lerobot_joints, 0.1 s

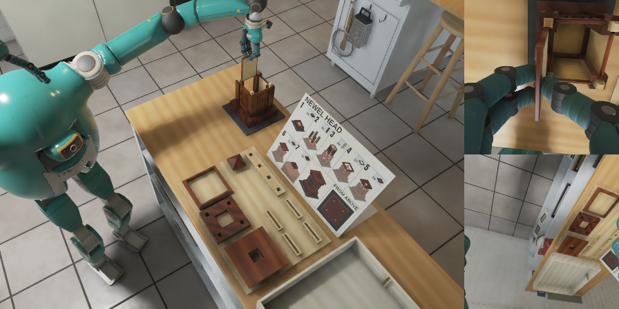R joints 162 53 -61 96 -40 115 -172, 209 -54 566, 26 0 -96, 0 100 0, 126, tips 0 -75 146, 12 74 147, -12 74 147. L joints 91 95 -65 44 -89 107 -52, 397 694 276, -8 2 -100, 91 -40 -8, 0, tips 0 6 145, 12 -11 146, -12 -11 147. Torso joints 451. Base. Camera 1005 -289 1194, -35 49 -80, 82 57 0
{"right_j1.pos": 161.8, "right_j2.pos": 53.4, "right_j3.pos": -61.2, "right_j4.pos": 96.1, "right_j5.pos": -39.8, "right_j6.pos": 115.1, "right_j7.pos": -172.5, "right_grip.pos": 100, "right_thumb_x.pos": 0.0, "right_thumb_y.pos": -74.9, "right_thumb_z.pos": 145.6, "right_index_x.pos": 11.5, "right_index_y.pos": 73.6, "right_index_z.pos": 146.7, "right_middle_x.pos": -11.5, "right_middle_y.pos": 73.6, "right_middle_z.pos": 146.7, "left_j1.pos": 91.4, "left_j2.pos": 95.2, "left_j3.pos": -64.9, "left_j4.pos": 43.9, "left_j5.pos": -88.8, "left_j6.pos": 107.4, "left_j7.pos": -52.4, "left_grip.pos": 0, "left_thumb_x.pos": 0.0, "left_thumb_y.pos": 6.1, "left_thumb_z.pos": 145.3, "left_index_x.pos": 11.5, "left_index_y.pos": -11.0, "left_index_z.pos": 146.1, "left_middle_x.pos": -11.5, "left_middle_y.pos": -10.6, "left_middle_z.pos": 146.8, "t1.pos": 451.1, "forward.pos": 0.0, "left.pos": 0.0, "turn_left.pos": 0.0}

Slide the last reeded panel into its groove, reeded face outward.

{"right_j1.pos": 161.8, "right_j2.pos": 53.4, "right_j3.pos": -61.2, "right_j4.pos": 96.1, "right_j5.pos": -39.8, "right_j6.pos": 115.1, "right_j7.pos": -172.5, "right_grip.pos": 100, "right_thumb_x.pos": 0.0, "right_thumb_y.pos": -74.9, "right_thumb_z.pos": 145.6, "right_index_x.pos": 11.5, "right_index_y.pos": 73.6, "right_index_z.pos": 146.8, "right_middle_x.pos": -11.5, "right_middle_y.pos": 73.6, "right_middle_z.pos": 146.8, "left_j1.pos": 87.3, "left_j2.pos": 96.4, "left_j3.pos": -65.0, "left_j4.pos": 47.0, "left_j5.pos": -85.7, "left_j6.pos": 104.3, "left_j7.pos": -50.8, "left_grip.pos": 0, "left_thumb_x.pos": 0.0, "left_thumb_y.pos": -17.0, "left_thumb_z.pos": 132.2, "left_index_x.pos": 11.5, "left_index_y.pos": 7.9, "left_index_z.pos": 137.1, "left_middle_x.pos": -11.5, "left_middle_y.pos": 9.9, "left_middle_z.pos": 136.9, "t1.pos": 451.1, "forward.pos": 0.2, "left.pos": -0.1, "turn_left.pos": 0.0}
